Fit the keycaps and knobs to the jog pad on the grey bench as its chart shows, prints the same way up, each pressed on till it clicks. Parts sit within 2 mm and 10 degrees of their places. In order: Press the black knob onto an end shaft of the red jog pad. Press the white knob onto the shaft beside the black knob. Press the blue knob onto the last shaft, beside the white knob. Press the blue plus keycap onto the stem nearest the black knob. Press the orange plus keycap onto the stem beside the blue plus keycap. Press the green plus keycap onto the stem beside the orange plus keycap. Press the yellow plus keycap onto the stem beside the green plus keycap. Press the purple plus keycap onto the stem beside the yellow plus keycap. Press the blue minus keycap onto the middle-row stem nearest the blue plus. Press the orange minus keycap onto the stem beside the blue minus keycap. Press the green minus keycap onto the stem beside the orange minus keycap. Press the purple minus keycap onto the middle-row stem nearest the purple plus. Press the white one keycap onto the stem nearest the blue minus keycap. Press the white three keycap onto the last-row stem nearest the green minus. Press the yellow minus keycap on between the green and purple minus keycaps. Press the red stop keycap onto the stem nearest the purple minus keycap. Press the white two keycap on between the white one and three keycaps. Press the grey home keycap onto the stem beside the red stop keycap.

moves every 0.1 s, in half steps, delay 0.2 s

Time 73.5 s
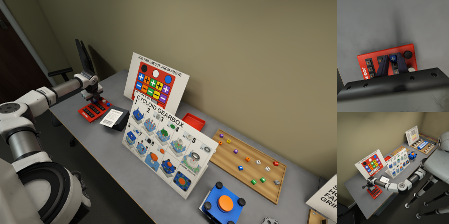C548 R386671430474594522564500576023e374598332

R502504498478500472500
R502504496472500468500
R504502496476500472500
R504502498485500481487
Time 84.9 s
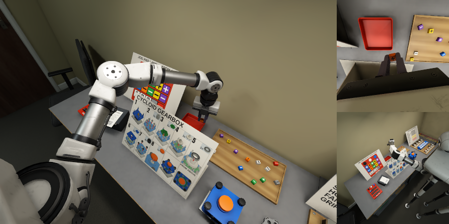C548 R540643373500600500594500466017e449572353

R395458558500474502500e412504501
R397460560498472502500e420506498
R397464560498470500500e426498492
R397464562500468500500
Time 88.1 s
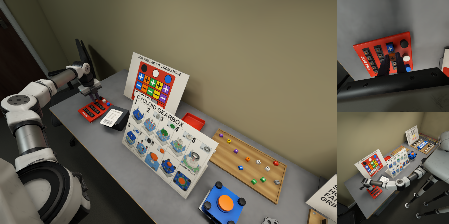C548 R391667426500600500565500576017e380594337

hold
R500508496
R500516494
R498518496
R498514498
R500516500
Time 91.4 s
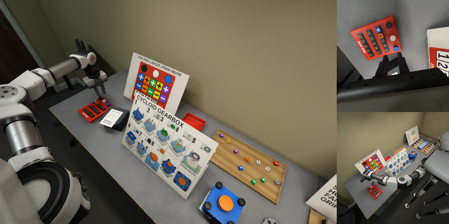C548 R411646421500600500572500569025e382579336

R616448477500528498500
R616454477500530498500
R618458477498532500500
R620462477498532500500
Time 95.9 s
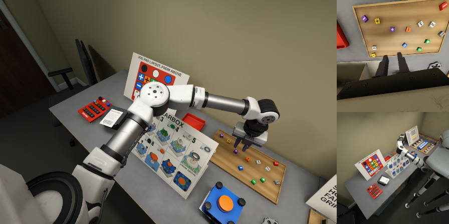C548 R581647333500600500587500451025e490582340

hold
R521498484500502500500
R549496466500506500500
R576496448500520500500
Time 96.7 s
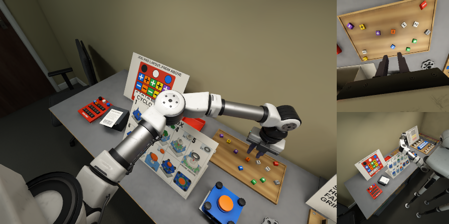C548 R598646321500600500577500437025e510586326

R548562452500540498500
R526562472502524498500
R511550487500510498500
R502532498
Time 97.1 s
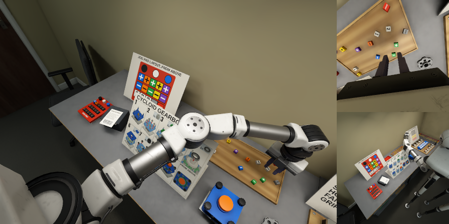C548 R611656309499600500554500416025e521594314

R500520500500500500500
R500510500
hold
hold
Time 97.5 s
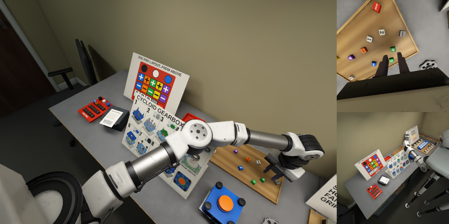C548 R612663309500600500552500414025e521597314

hold
hold
Re502478494
R500500498e503466490
Re503464488
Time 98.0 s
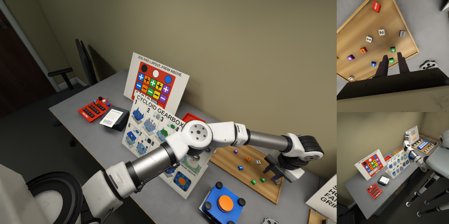C548 R612663309500600500552500414025e522595313

Re503470488
Re505470484
hold
hold
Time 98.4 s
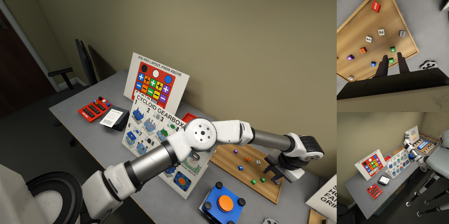C548 R612663309500600500552500415025e522588311

hold
R500514500500502500500
R500530500
R500546500
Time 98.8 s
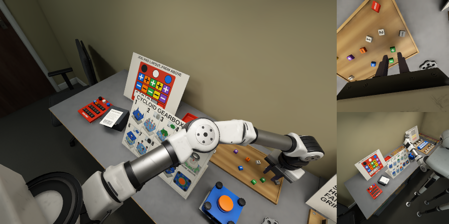C548 R612663309500600500552500415025e523588310

R500552500e506522494
R500546500
R500536498
R500522500
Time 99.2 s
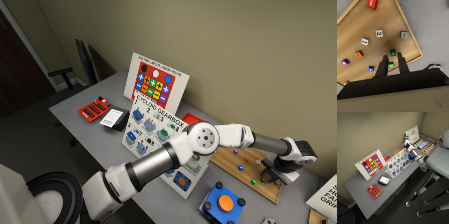C548 R612673309500600500551500414025e524593309

R500510500
hold
hold
hold
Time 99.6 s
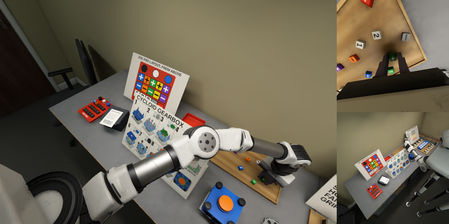C548 R612677308500600500551500414025e524595309

R500500500500500500484
hold
hold
hold
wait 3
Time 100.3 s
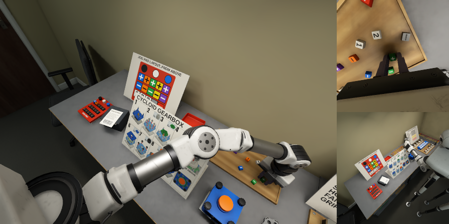C548 R612677308500600500551500414018e524595309

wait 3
R500474502
R493446507
R468424526
R438420547500498500500
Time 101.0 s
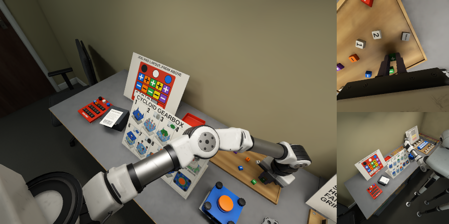C548 R612673309500600500551500414017e523591310

R416426568500494500500
R406438575498490500500e405440581
R399450578498486500500e397458580
R397456582500486502500e394472574
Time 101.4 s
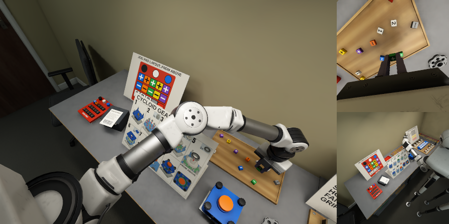C548 R598658320501600501554500416017e507576325

R395460582500484502500e392486568
R395462582498482502500e389500563
R395466582498482500500e389502553
R395468582500480500500e392504544
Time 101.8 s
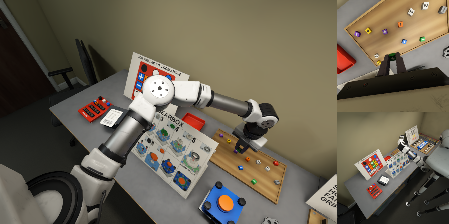C548 R576649336501600500563500422017e484572340

R395468582500478502500e395504534
R397468580500478502500e400496522
R397470580500478500500e402504518
R397472580500476500500e405508512
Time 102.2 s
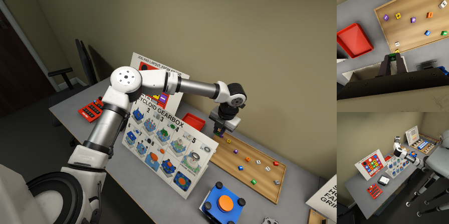C548 R554642354500600500574500432017e461572347

R397472580500474500500e411502505
R397470578500474502500e418490496
R398470576500472502500e425484490
R398470576500470500500e428498492
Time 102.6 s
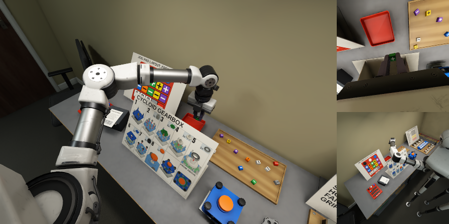C548 R533636371501600500585499447017e442572349

R398468576500468500500e432512495
R398470576500466502500
R398470572500464502500
R398470568500462500500
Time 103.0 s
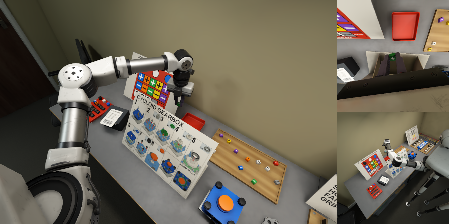C548 R511629387501600500594499467017e427572347

R397474564500460500500
R397480560500458502500
R395488554500456502500
R392496550500454500500
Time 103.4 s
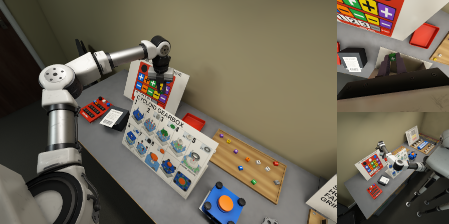C548 R489623401501600500600499495017e418570343

R386506543500454500500
R385516537500456500500
R385528531500458502500
R384538527500460502500
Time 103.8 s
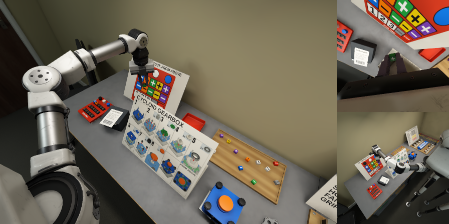C548 R466623411501600500596499528017e408571339

R384546525500462500500
R384552521500464500500
R384556519500468500500
R386560517500472500500
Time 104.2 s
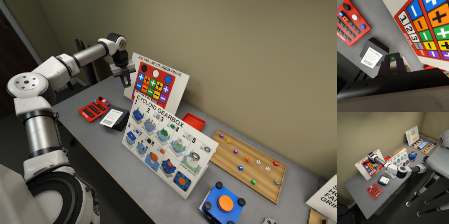C548 R442631417501600500584500554017e399575336

R386564515500476502500
R389570513500478502500
R395572512502482500500
R405570511502486500500
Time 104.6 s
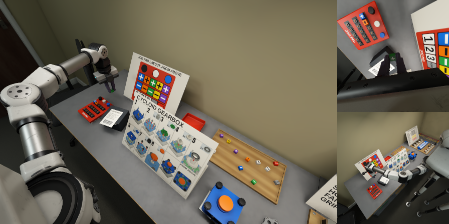C548 R417644421500600499571500570017e392583333

R421566508
R437560505500496502500
R462552503
R482542503
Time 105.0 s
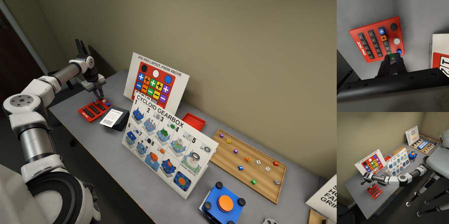C548 R398659423501600500565500576017e389592333

R494530502
R500518500
R500508500
hold
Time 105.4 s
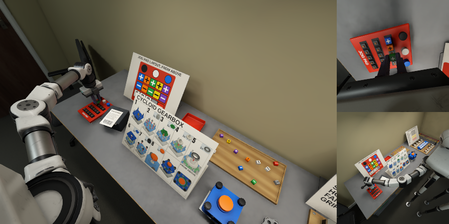C548 R395667423500600500565500576017e390596333

R500500500
hold
hold
R500506498
R500512496
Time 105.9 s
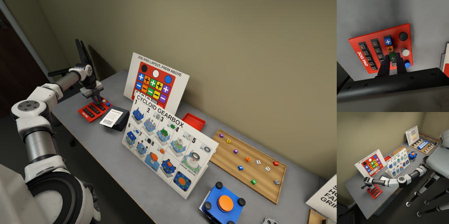C548 R395667423500600500565500576017e390596333

R498516496
R498514498
R500514500
R502516500
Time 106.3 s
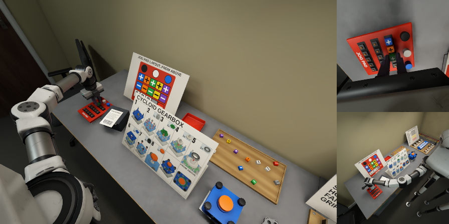C548 R394670422500600500565500576017e389597333

R502520500
R502522500
R500524500
R502522500
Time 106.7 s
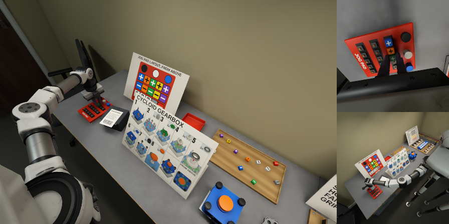C548 R394672422500600500565500576017e389598333

R502508500
R502496500
R502494500
hold
hold
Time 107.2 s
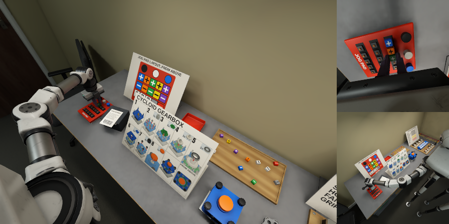C548 R394672422500600500565500576017e389598333

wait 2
R502496500
R502498500500498498510
R502498500500498498508
R502498500500500500500
hold
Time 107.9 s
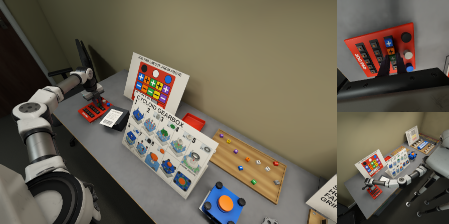C548 R394672422500600500564500577017e389598333

R500496498
R500474498
R506448500
R534424505
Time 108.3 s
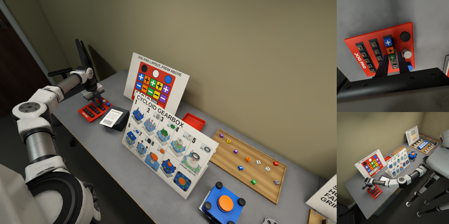C548 R395670422500600500564500576025e389597333

R566412505
R592414505
R602422504
R610430505
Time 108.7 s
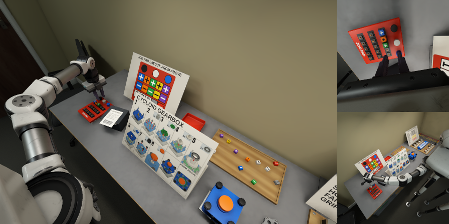C548 R407652423500600500564500577025e392587334

R614434501500498500500
R621440498
R621446496500498500500
R623452492498496498500
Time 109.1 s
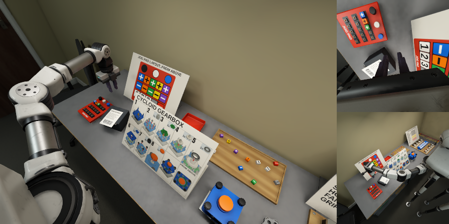C548 R431638423500600500564500577025e400579337

R624458484
R624468476500496500500
R623478466
R622490456500496500500
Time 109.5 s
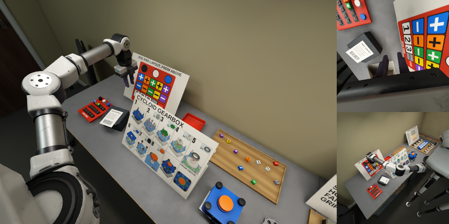C548 R457630420500600500562500579025e411573341

R619504445
R611518437500496498500
R606526430500496500500
R604534428498496500500
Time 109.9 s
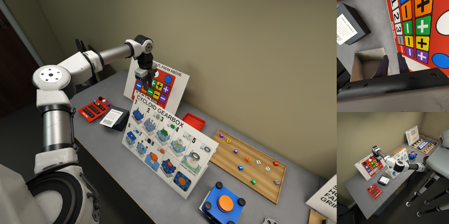C548 R482630409500600501559500580025e418570343

R604540428498496500500
R604542428500496498500e545514518
R606540430500496498500
R610536434
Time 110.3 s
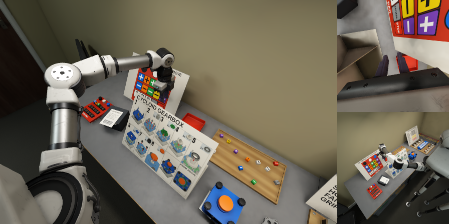C548 R504638393500600500557500582025e426571346

R613534441500498500500
R615532443500496500500
R617530447
R618526451498498500500
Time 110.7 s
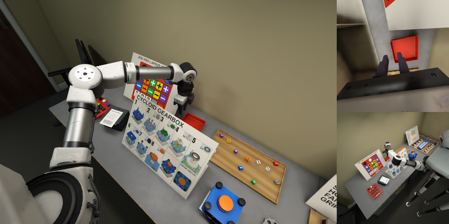C548 R527645380500600500555500584025e443574349

R620524453500498500500
R622526454500498500500
R622524456500498500500
R622524458
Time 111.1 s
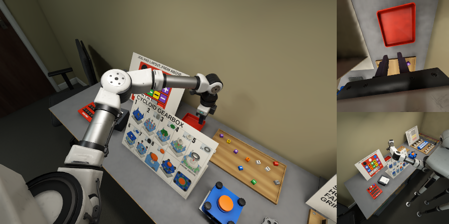C548 R553651370500600500553500585025e466579349

R619524461
R605526466500498498500
R586526473
R557526484
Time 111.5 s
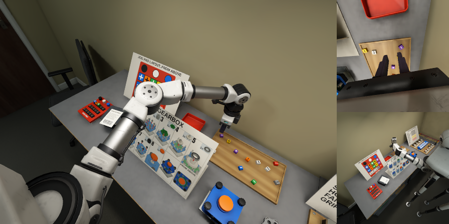C548 R578656361500600499553501585025e490586341

R531526492
R512522501
R502516502
hold
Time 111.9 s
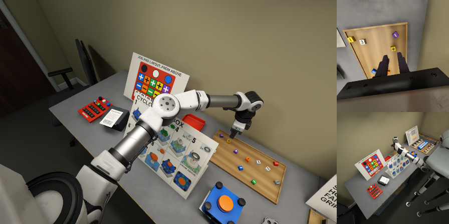C548 R586661359500600500552500585025e499591337

R500502500
R500500500
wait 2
Re504488496
Re509478493
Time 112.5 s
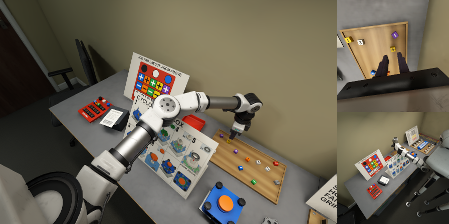C548 R586662359500600500552500585025e498592337

Re513466487
R500500498e511468487
Re511472487
hold
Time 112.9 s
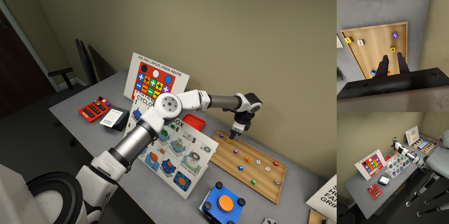C548 R586662359500600500552500585025e500586334

hold
hold
R500520502
R500538502502500502500
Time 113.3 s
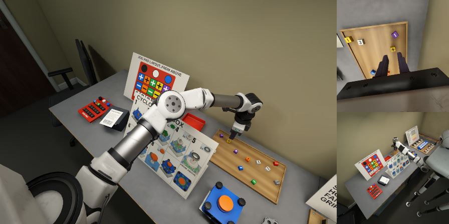C548 R586662359501600500552500585025e501584333

R500552500
R500552500
R500548498
R500536500
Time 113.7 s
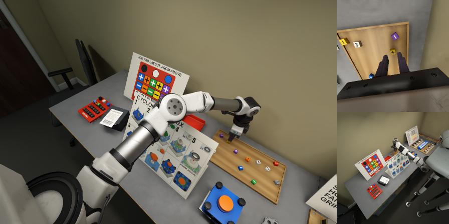C548 R586670359499600500552500585025e502589333

R500522500
R500508500
R500502500
hold
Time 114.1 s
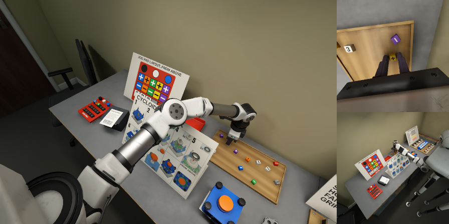C548 R586677359500600500552500585025e503592333

R500502500500500500484
hold
R500500500
hold
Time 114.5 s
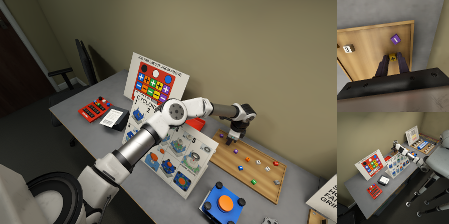C548 R586677359500600501552500585025e503592333

hold
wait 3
R500474500
R494444504
R467418513e463436517
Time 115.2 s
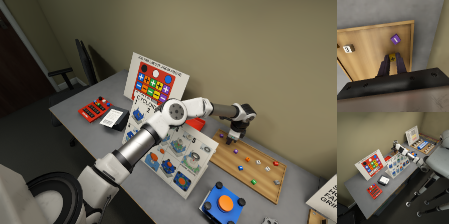C548 R586677359500600500552500585017e503591333

R436408521e431424531
R411410533e404430541
R397420540498502500500e393440540
R388430543e385458539
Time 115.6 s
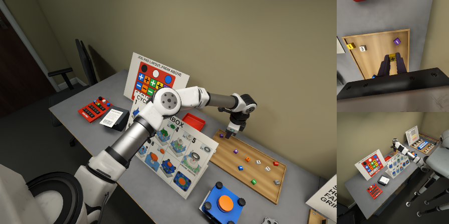C548 R577660362500600501552499585017e490577339

R384438545e381478537
R382442547e377496532
R380446547500502500500e382498525
R380450549500504500500e384504517
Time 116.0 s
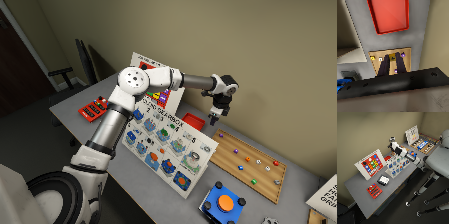C548 R554645371500600501553500585017e464571346

R380452551e393502508
R377454552498502502500e398510502
R377454552500504502500e404504494
R379458555
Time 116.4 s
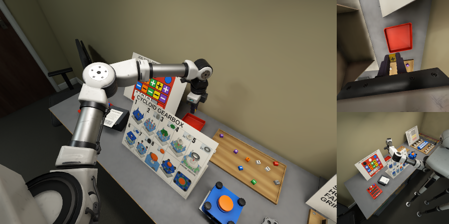C548 R528635382500600501554499584017e441571348

R381460555500504500500
R383462559
R383464563500504500500
R382472565500504502500
